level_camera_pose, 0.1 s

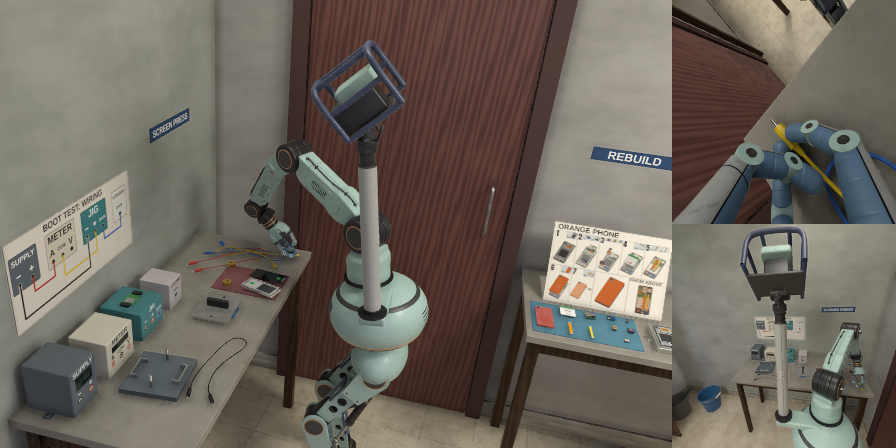R -72 1186 2161, 64 77 -4, -77 64 5, 15, tips 0 25 106, 11 4 143, -10 3 143. Base. Camera 2006, 3 43 90, 100 -8 0
R482796790564577496423564505015t500500500i500500500m500500500 B500500500

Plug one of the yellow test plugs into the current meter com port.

R480789791565576501424565500000t500500501i491499496m508499496
